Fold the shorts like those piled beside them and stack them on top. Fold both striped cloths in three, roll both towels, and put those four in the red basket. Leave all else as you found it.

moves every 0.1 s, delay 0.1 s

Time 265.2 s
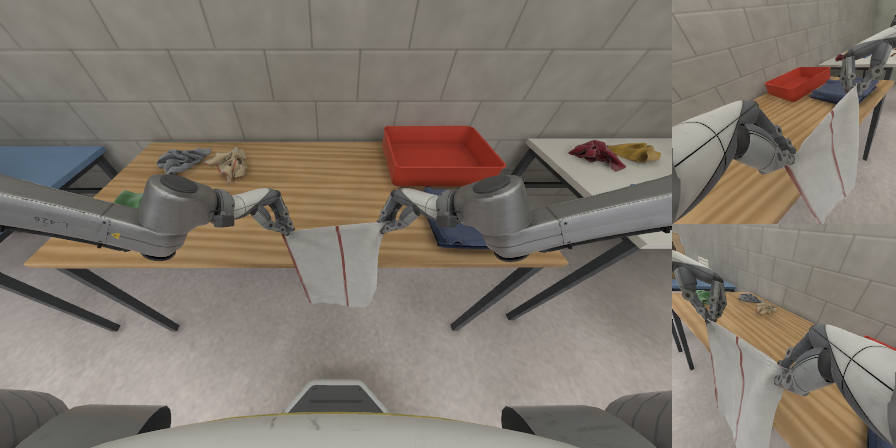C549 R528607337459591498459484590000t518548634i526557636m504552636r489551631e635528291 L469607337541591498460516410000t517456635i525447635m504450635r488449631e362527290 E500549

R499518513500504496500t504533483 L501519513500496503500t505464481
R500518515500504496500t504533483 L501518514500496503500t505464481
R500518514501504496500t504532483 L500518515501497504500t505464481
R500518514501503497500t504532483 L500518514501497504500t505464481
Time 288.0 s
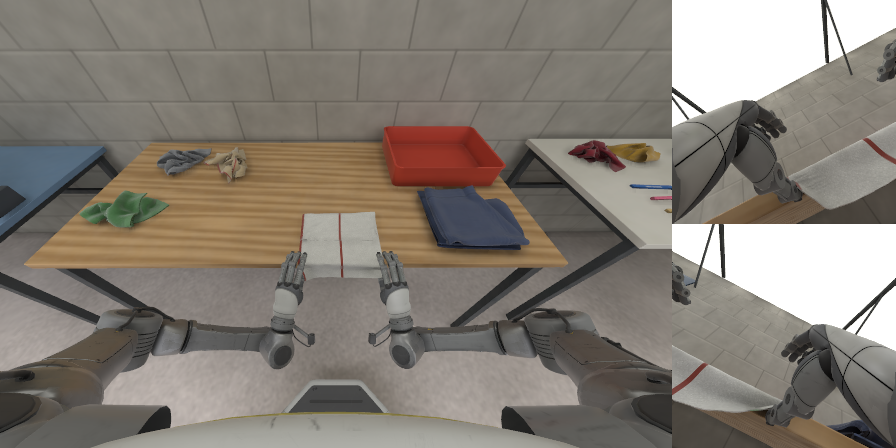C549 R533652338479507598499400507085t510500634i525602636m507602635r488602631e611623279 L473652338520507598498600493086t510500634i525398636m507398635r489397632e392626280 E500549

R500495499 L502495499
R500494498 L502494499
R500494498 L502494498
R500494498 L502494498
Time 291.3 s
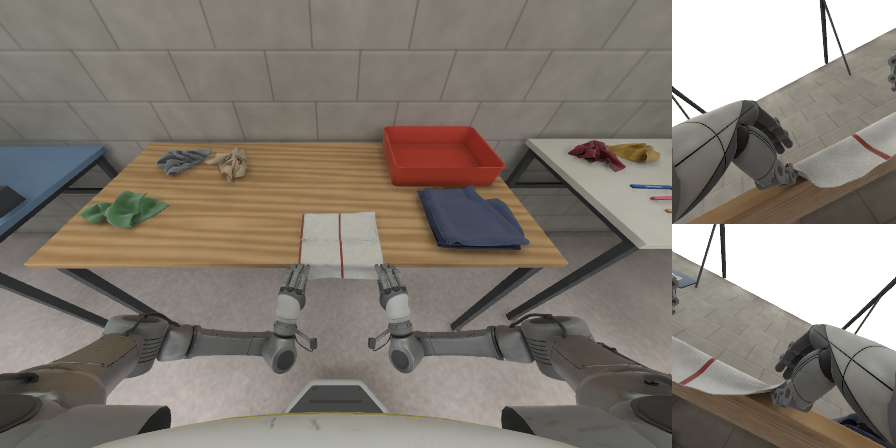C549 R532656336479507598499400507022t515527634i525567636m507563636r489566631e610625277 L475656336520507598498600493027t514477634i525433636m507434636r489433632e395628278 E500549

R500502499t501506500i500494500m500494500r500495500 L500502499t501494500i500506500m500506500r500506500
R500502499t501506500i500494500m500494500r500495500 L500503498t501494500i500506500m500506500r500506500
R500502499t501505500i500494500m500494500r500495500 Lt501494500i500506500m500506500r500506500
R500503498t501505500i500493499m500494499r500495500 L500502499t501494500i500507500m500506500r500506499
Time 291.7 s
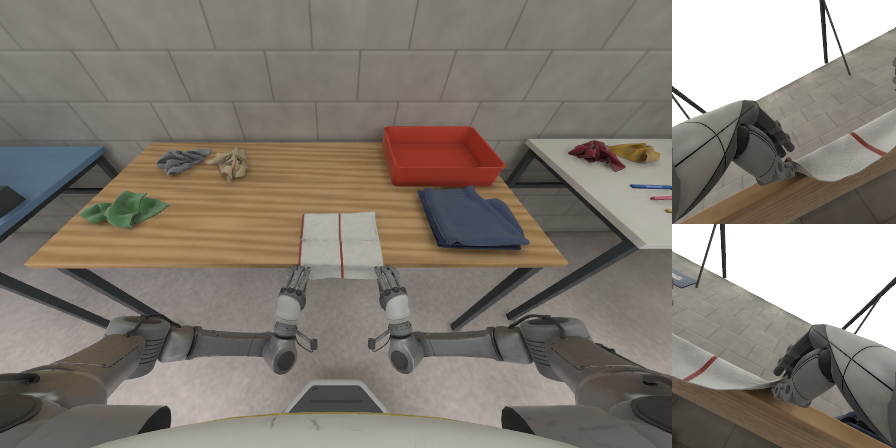C549 R532658336479507598499400507007t516534634i525559636m507556636r489560631e609626277 L475658335520507598498600493013t515470634i525441636m507441636r489440632e395629278 E500549

Rt501505500i500493499r500495500 L500502499t501494500i500507499m500506500r500506499
R500501499t501505500r500494500 Lt501494500i500506499m500505500r500505500
Rt501506500i500497499 Lt501494500
Rt501506500 Lt501494500
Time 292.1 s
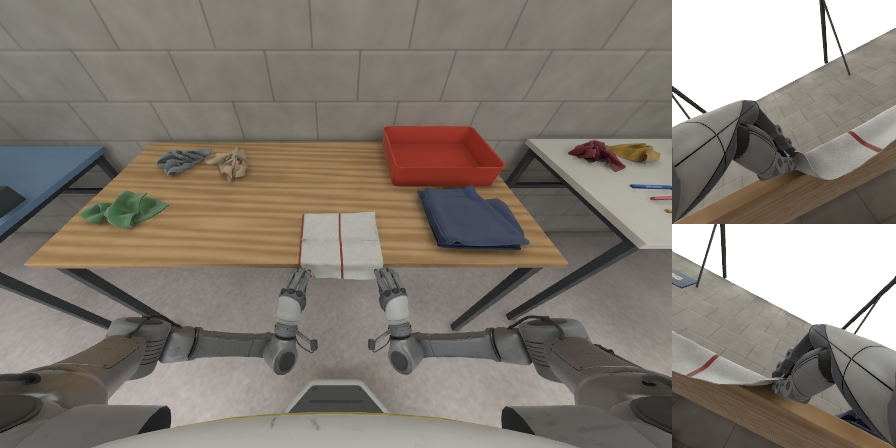C549 R533659336479507598499400507000t516538635i525553635m507552636r489553632e609626277 L475658335520507598498600493000t516463635i525448635m507447636r489447631e396630278 E500549

Rt501507499 Lt501492500
Rt501510497i498496499m499496498 Lt501492499
Rt503523491i496488495m499492496 Lt502491499
Rt504534484i495482492m499488494 Lt501488496i498504498m499503498
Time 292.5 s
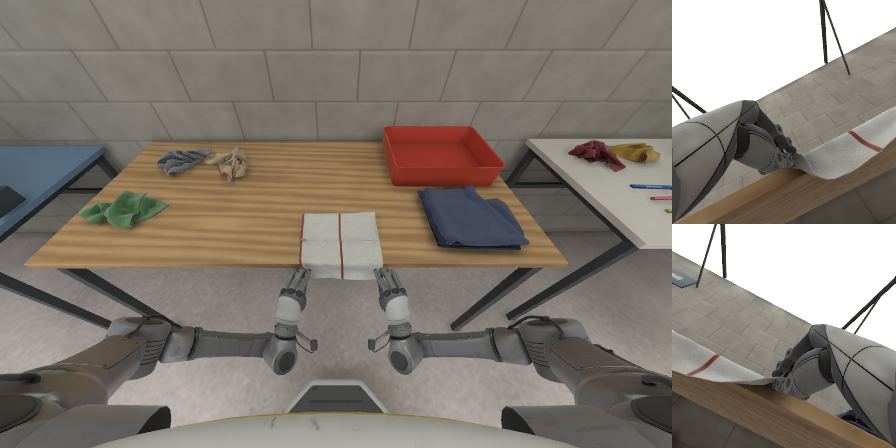C549 R533659336479507598499400507000t517540635i525553635m506553636r489552632e609626277 L475658335520507598498600493000t517460636i526446636m507448636r489448632e396630278 E500549

Rt505537481i495480490m499488493 Lt503475490i496511495m499507496
Rt505536482 Lt505464483i494519491m499510494
Rt505536482 Lt505463481i494522490m499510494
Rt504535482 Lt505464482
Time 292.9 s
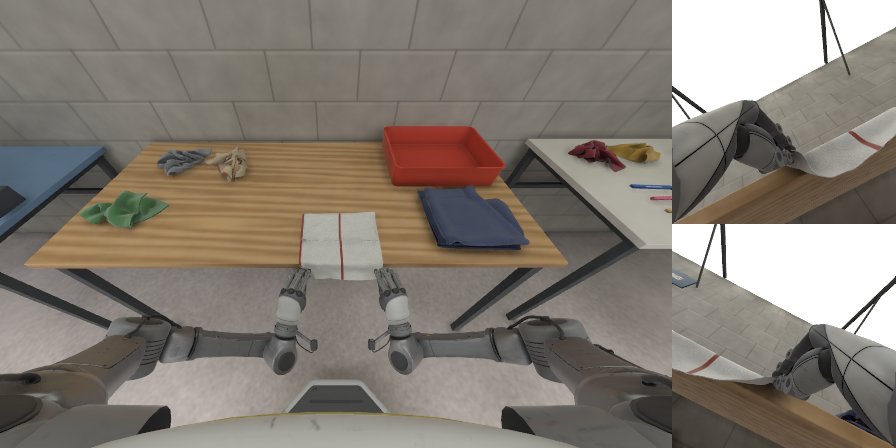C549 R533659336479507598499400507000t517542634i525553635m507551635r489552632e609626277 L475658335520507598498600493000t518455634i526445636m507450635r489448632e396630278 E500549

Rt504535482 Lt504466482m498509495
Rt504535482 Lt504465482
R499495499498500500500t504535482 L498495500498500499500t504465482
R500486501493501501500t504535482 L496486501493499498500t504466482e487491504
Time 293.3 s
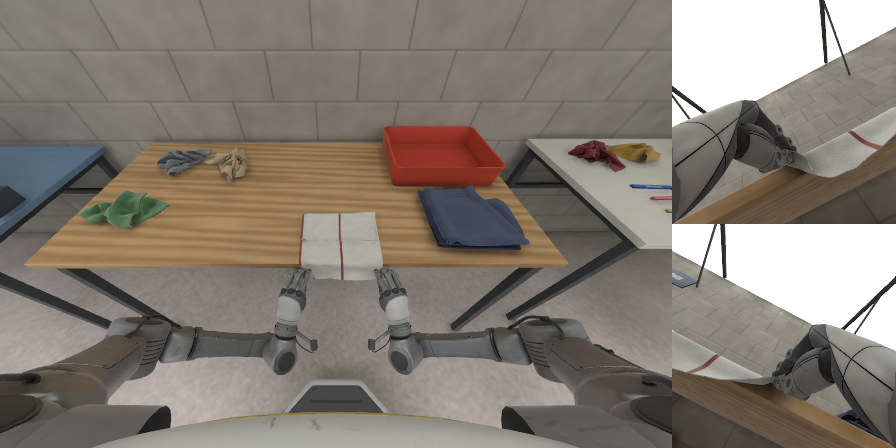C549 R533659336479508598499400507000t517543634i525553635m506551635r489552632e609626277 L475658335520507598498600493000t518454634i527445636m505452634r489448632e396630278 E500549

R500478502489502502500t504535482e516487504 L494478502489498498500t504466482
R500474503488502503500t504534483 L493474502487498498500t504466482
R500475504488502502500t504534483 L494475504488499498500t504466482
R500478506488501500500t504534483 L497478506488499500500t504466482
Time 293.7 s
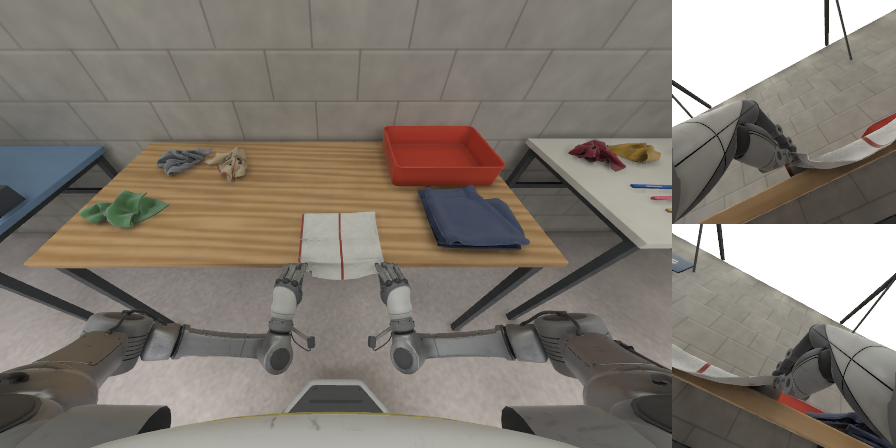C549 R532650337481522596502403523000t517543634i525553635m506551635r489552632e614621277 L472650337518523596501597477000t518454634i527445636m505454633r489448632e389624278 E500549

R500481508488501499500t504534483 L500481508488499501500t504466482
R500482509488501498500t504534483 L500482509488499502500t504466482
R500482509488500498500t504534483 L500482509488499502500t504466482
R499482508488500498500t504534483e510483508 L500482509488499502500t504466482e492486508
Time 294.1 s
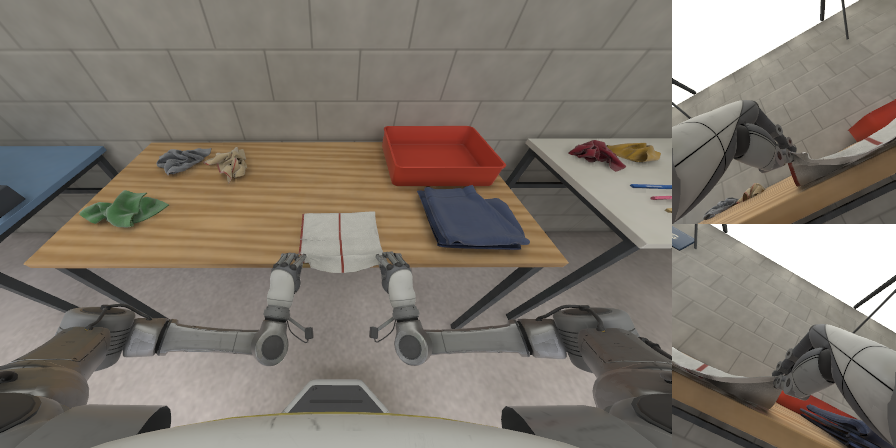C549 R533643340483539590500408540000t517543634i525554636m506551635r489552632e620616278 L472643340516540590500592460000t518453634i527445636m505454633r489448632e383619279 E500549

R500483510487501498500t504534483 L500483510488499502500t504466482
R500484513487501498500t504534483 L500485512487499502500t504467482
R500486515487501498500t504533483 L500486514486500501500t504467482
R499486515486500499500t504533483 L500486516486500501500t504467483
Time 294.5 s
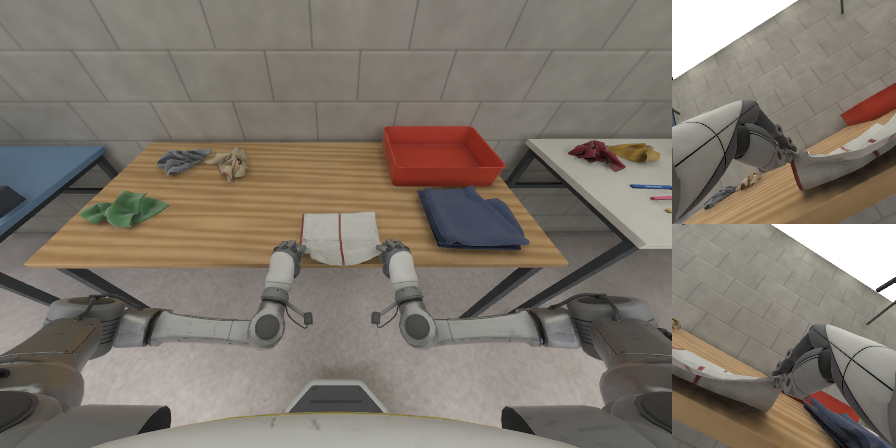C549 R533638345485556581498418557000t517544634i525554636m506551635r489552632e624609281 L472638345514556581498582443000t518453634i527445636m505454633r489448632e380614282 E500549

R499487515486500499500t504533483e504483515 L500486516486499502500t504467483e498485516
R500486516486501498500t504533483e502481517 L500487516486499502500t504467483e500484518
R500488517486501498500t504533483e501481517 L500488516486499502500t504467483e500483518
R500490518486500498500t504533483e500481517 L500490518486500501500t504467483e500483517
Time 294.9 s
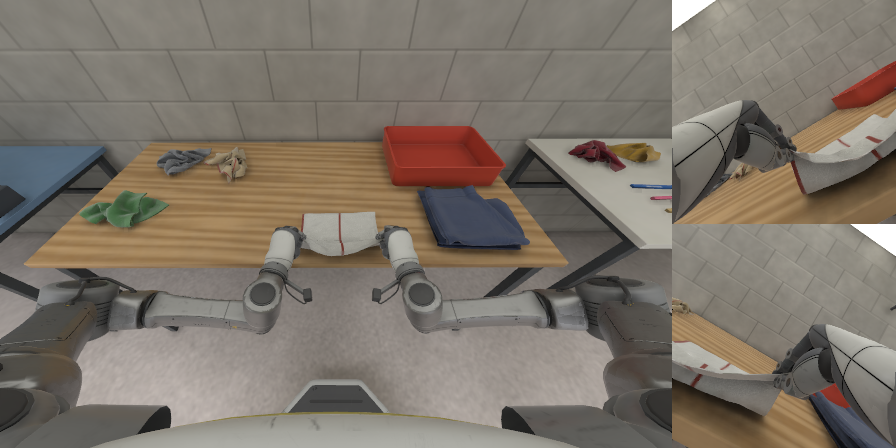C549 R532634352487572568497431572000t518544634i525554636m506551635r489552632e625603287 L472634351512572568497569428000t518453634i527445636m505454633r489448632e378608288 E500549

R500493519486500499500t504533483e500480518 L500492519487500501500t504467483e501482518
R500494519487500499500t504533483 L500494519487500501500t504467483
R500493519487500499500t504533483 L500493519487500502500t504467482
R500493519487500498500t504533483m499489494 L500494519486500502500t504467482
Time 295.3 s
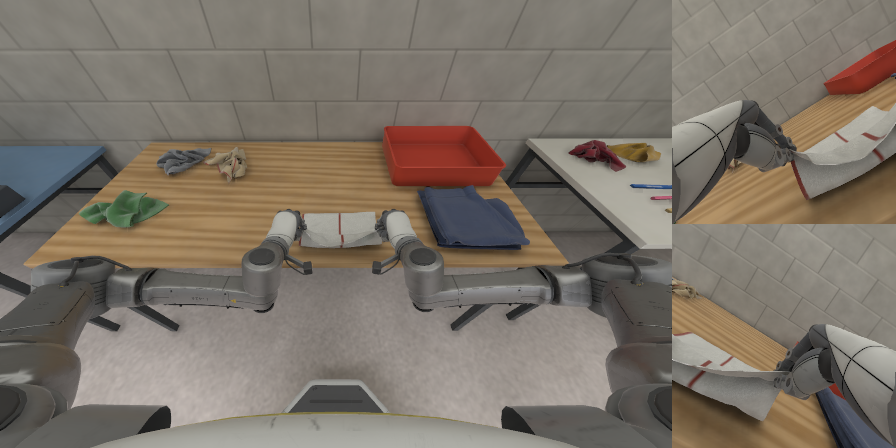C549 R532632359488584553496447584000t518544634i525554636m506551635r489552632e626594293 L472631359511584553496553415000t518452634i527444636m505455633r489448632e378601295 E500549

R499495519486500498500t504533483 L500495520487500501500t504467482
R500498520486500498500t504533483e495476519 L500498520487500501500t504468482e503478518
R500500520486499499500t504533483e494476518 L499501520486501501500t504468482
R500501520487499499500t504532483e493478517 L500501520486501501500t504468482
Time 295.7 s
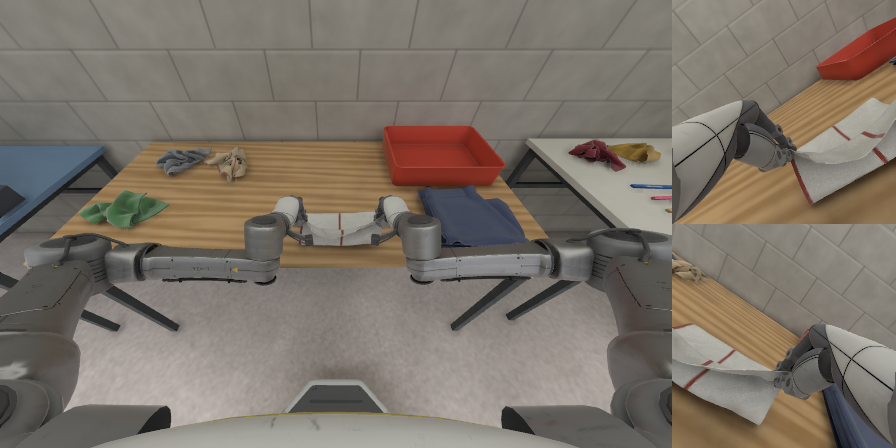C549 R532631367490593535494464593000t518545634i525554636m507552636r489552632e624586300 L472631367509593535495536407000t518452634i527445636m505455632r489448632e380593302 E500549

R500502520487499499500t504532484 L500501520487501501500t504468482
R500502520487499499500t504532484 L500501519487501502500t504468483
R500502519487499499500t504532484 L500503519487501501500t504468483
R499505517488499499500t504532484 L500505518488501501500t504468483
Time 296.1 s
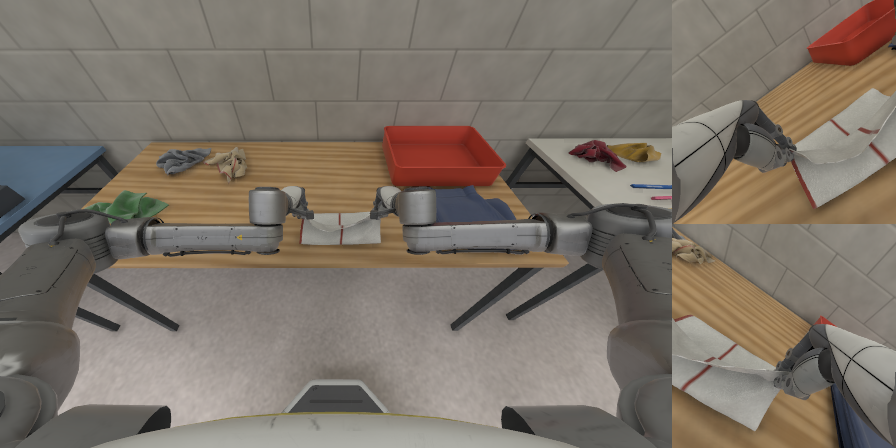C549 R532633375491598516492483598000t518545634i525554636m507552636r489552632e621577307 L472632374508598516493517402000t518452634i527445636m505455632r489448632e382584308 E500549

R499508516489499499500t504532484 L500507516489500501500t504468483
R500509516490499499500t504532484 L500508516490500501500t504468483
R500508516490500499500t504532484 L500509516490500501500t504468483
R500509516490500499500t504532484e484490515 L500510516490501501500t504468483
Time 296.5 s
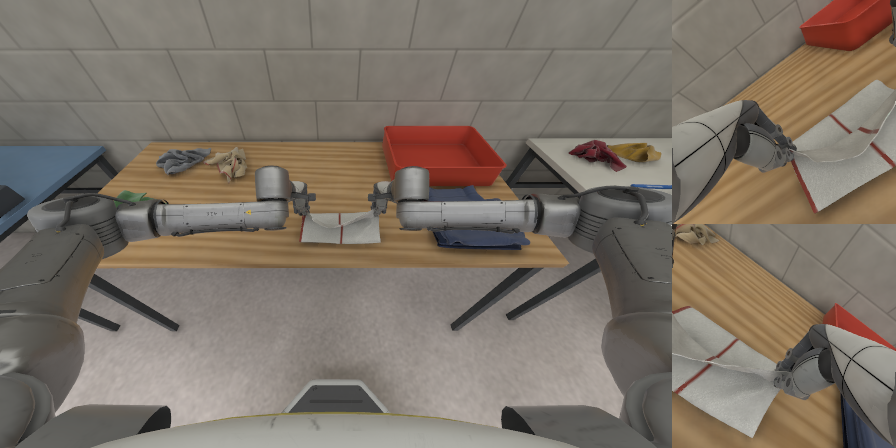C549 R532637381493600500491499600000t518545634i525554636m507552636r489552632e617572312 L472636381507600500492501400000t518452634i527445636m505455632r489448632e386579313 E500549

R500510515490499498500t504532484 L500511515490501501500t504468483
R500513514490499499500t504532484 L499513514490501501500t504468483e516493512
R500515513490499499500t504532484 L500515513490501501500t504468483
R500517512489499499500t504532484 L500516513490500501500t504468483
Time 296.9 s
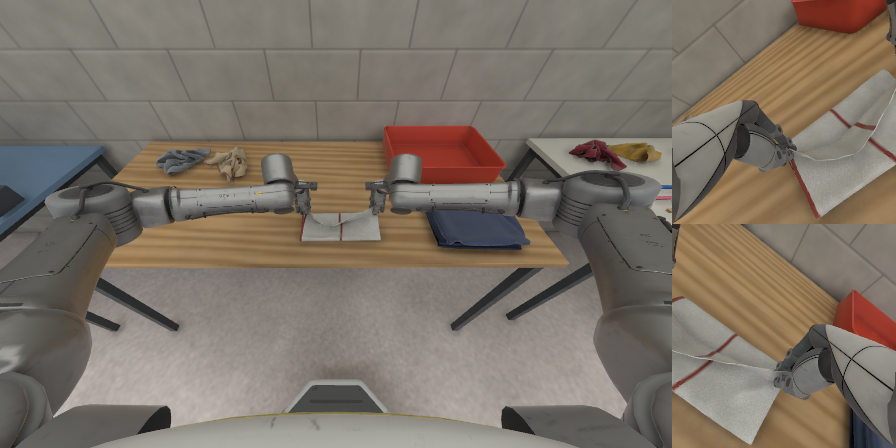C549 R532642387494599485490514598000t518545634i525555636m507552636r489552632e611569317 L472642387505599485490485402000t518452633i527445636m505455632r489448632e392577318 E500549

R500515510491499499500t504532484 L500515510491500501500t504468483
R499511506493500499500t504532484 L499511506493500501500t504468483
R498509502495500499500t504532484 L499509502495500500500t504468483
R499508501496500499500t504532484 L499508501496501500500t504468483
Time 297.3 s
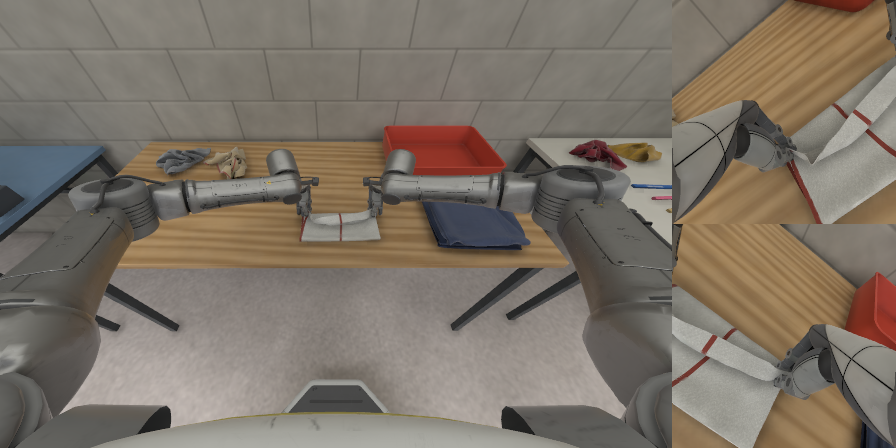C549 R532648390495596472489527596000t518545634i526555636m507552636r489552632e603569321 L472648390504596472490473404000t518451634i527444636m505455632r489448632e398576321 E500549

R499506500497500499500t504532484 L499507500497501501500t504468483
Rt504532484 L499503500t504468483
Rt504532484 Lt504468483
R500499499t504532484 Lt504468483
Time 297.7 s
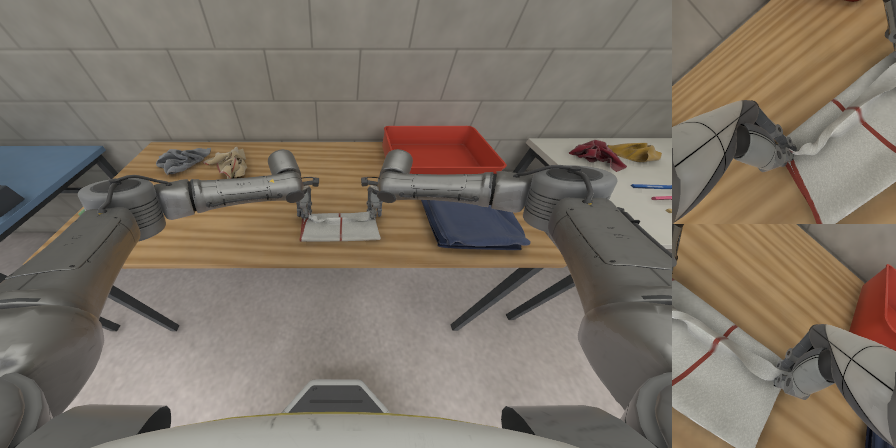C549 R532650391496595469490531595000t518545634i526555636m507552636r489552632e601570323 L472650390504595469489469405000t518451634i527444636m505455632r489448632e401577322 E500549

Rt504532484 Lt504468483
R500499500499500500500t504532484 L498499500t504468483
R500499501t504532483 L496499501499500500500t504468483
R499499502498500500500t504532483 L494499502497500500500t504468483
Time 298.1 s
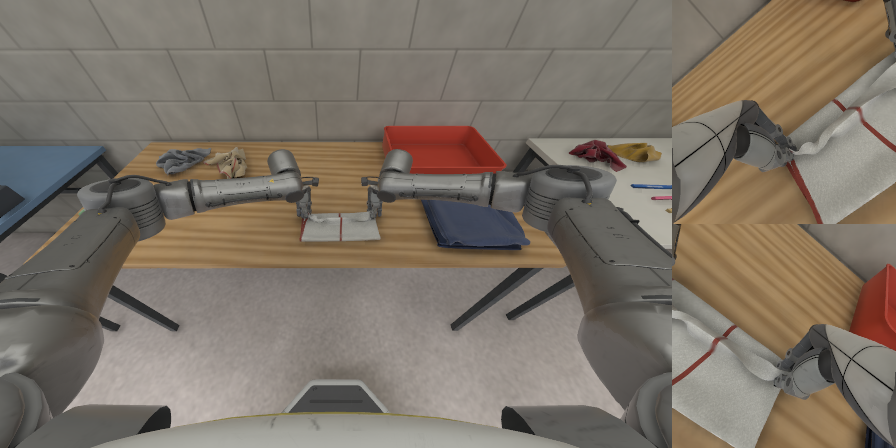C549 R532650391496595468490531594000t518545634i526555636m507552636r489552632e600570323 L471650391504595469489469405000t518451634i527444636m505455632r489448632e401577323 E500549

R499499502498499500500t504532483 L493498502497500500500t504468483
R500498502498499500500t504532484 L494498502498500500500t504468483
Rt504532484 Lt504469483
Rt504532484 Lt504469483
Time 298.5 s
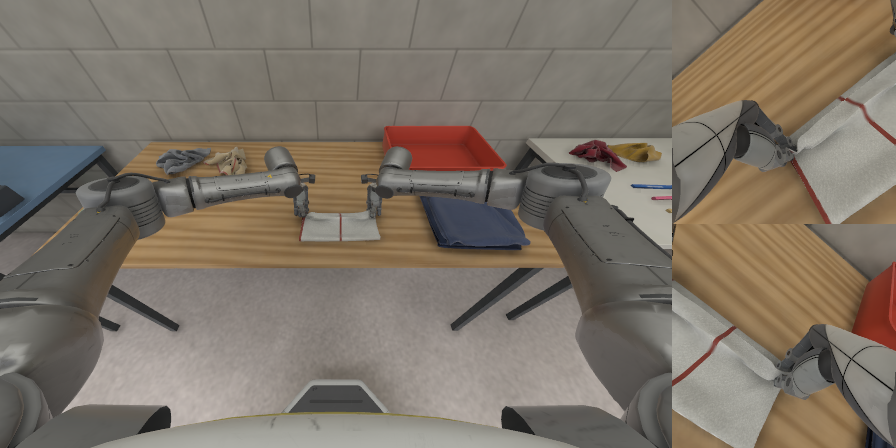C549 R532650392496594466489534593000t518545634i526555636m507552636r489552632e599570324 L469650392504594465489466407000t518451634i527444636m505455632r489448632e401576323 E500549

Rt504532483 Lt504468483
Rt504532483 Lt504468483
Rt504532484 Lt504468483
Rt504532484 Lt504469483
Rt504532484 Lt504469483
R500500498t504532483 Lt504468483
Rt504532483 Lt504468483
Rt504532484 Lt504468483
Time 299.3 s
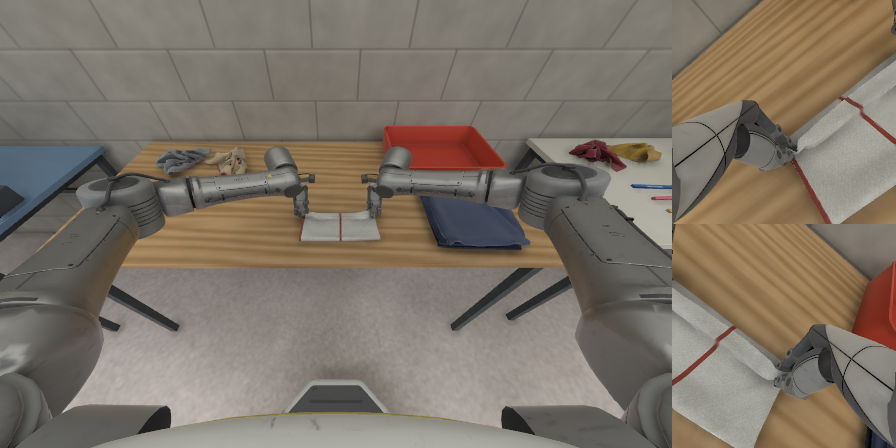C549 R532650392496594466489534593000t518545634i526555636m507552636r489552632e599570324 L469650392504594465489466407000t518451634i527444636m505455632r489448632e401576323 E500549

Rt504532484 Lt504469483
Rt504532484 Lt504469483
Rt504532484 Lt504469483
Rt502523489i496486494m499495496r500504500 Lt502478489i495512495m500498500r499496500
Rt499503497i499502499m499509499r500512501 Lt499500497i498500498m501484502r500489500
Rt498486500i500513500m499514500r500515500 Lt497517500i499488499m501473505r500485500
Rt497482501i500516499m500520501r500517501 Lt496522502i500485499m501480503r500483501
Rt497481502i499516499m500516500r500511499 Lt496522502i498484499m501486501r500489500
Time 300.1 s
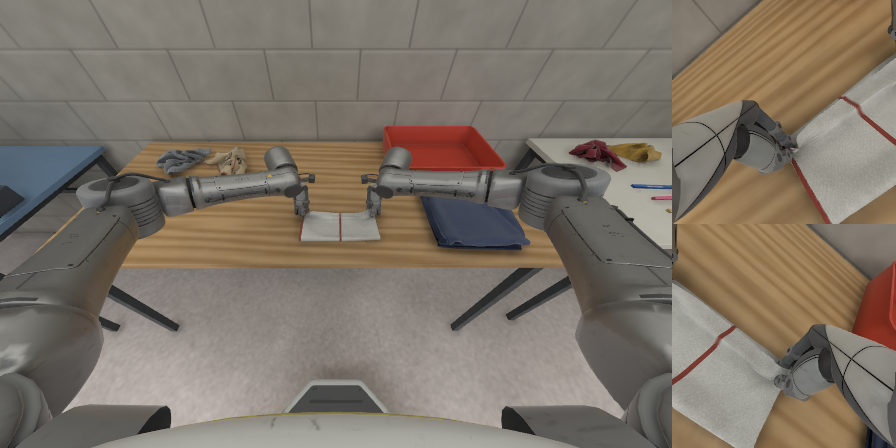C549 R532650392496594466489534593000t518545632i525560636m506559635r489562632e599570324 L469650392504594465489466407000t518454632i526440636m506442634r489439631e401576323 E500549

Rt499492501i499507500m500507500 Lt498509501i499493500m500495499
Rt500499500i500501500 Lt500501500i499499500
hold
hold
